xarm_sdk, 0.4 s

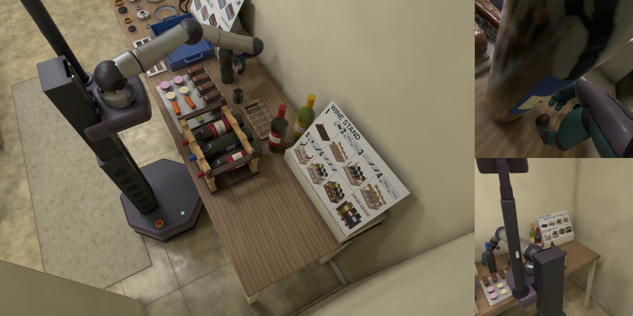R 669 183 46, 0 -1 -100, -14 99 -1, 42, tips 15 18 124, 24 75 125, 6 75 126, -10 40 66, -22 39 59. Base. Camera 133 -928 1255, 20 44 -87, 90 -44 -2
arm.set_servo_cartesian([669.5, 183.0, 45.6, -179.5, 0.0, -172.0])
arm.set_gripper_position(369)
arm.move_thumb(15.2, 18.4, 124.2)
arm.move_index(24.0, 74.9, 125.3)
arm.move_middle(5.9, 75.2, 125.6)
arm.move_ring(-9.8, 40.1, 66.0)
arm.move_little(-21.5, 39.4, 59.4)
base.move(0.0, 0.0, 0.0)

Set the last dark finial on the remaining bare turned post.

arm.set_servo_cartesian([670.6, 183.0, 20.5, -179.5, 0.2, -172.0])
arm.move_thumb(15.4, 18.8, 124.1)
arm.move_index(24.0, 74.5, 125.2)
arm.move_middle(5.8, 74.7, 125.6)
arm.move_ring(-9.8, 40.1, 66.2)
arm.move_little(-21.4, 39.4, 59.4)
base.move(0.0, -0.1, 0.0)
